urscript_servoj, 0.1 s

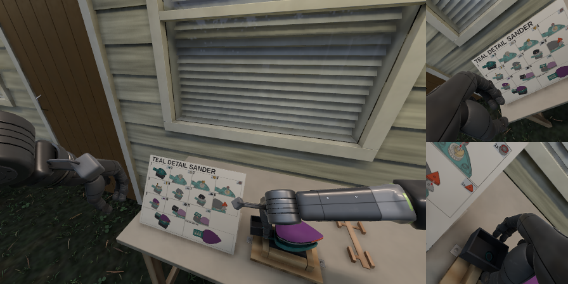R joints 102 42 -114 119 50 -76 98, 466 -178 113, -2 -5 -100, 97 -22 -1, 60, tips 15 9 125, 24 84 125, 6 84 125, -10 40 66, -21 39 59. L joints 116 68 -82 133 86 -85 56, 372 222 324, 0 0 -100, -98 18 0, 19, tips 15 -30 124, 24 -63 125, 7 -64 125, -10 -41 66, -21 -39 60. Torso joints 294. Base. Camera 104 0 614, 89 -1 -46, -1 -100 0
servoj([1.7817, 0.7405, -1.9960, 2.0762, 0.8739, -1.3343, 1.7121]) # right
rq_move(95) # right
set_thumb([0.015, 0.009, 0.125]) # right
set_index([0.024, 0.084, 0.125]) # right
set_middle([0.006, 0.084, 0.125]) # right
set_ring([-0.010, 0.040, 0.066]) # right
set_little([-0.021, 0.039, 0.059]) # right
servoj([2.0163, 1.1847, -1.4340, 2.3192, 1.4953, -1.4761, 0.9824]) # left
rq_move(205) # left
set_thumb([0.015, -0.030, 0.124]) # left
set_index([0.024, -0.063, 0.125]) # left
set_middle([0.007, -0.064, 0.125]) # left
set_ring([-0.010, -0.041, 0.066]) # left
set_little([-0.021, -0.039, 0.060]) # left
set_torso([0.294])
set_base([0.000, 0.000, 0.0000])

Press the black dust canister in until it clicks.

rq_move(122) # right
set_thumb([0.015, 0.014, 0.125]) # right
set_index([0.024, 0.079, 0.125]) # right
set_middle([0.006, 0.079, 0.125]) # right
rq_move(204) # left
set_thumb([0.015, -0.029, 0.124]) # left
set_index([0.024, -0.064, 0.126]) # left
set_little([-0.021, -0.039, 0.059]) # left
set_base([0.000, 0.000, 0.0001])
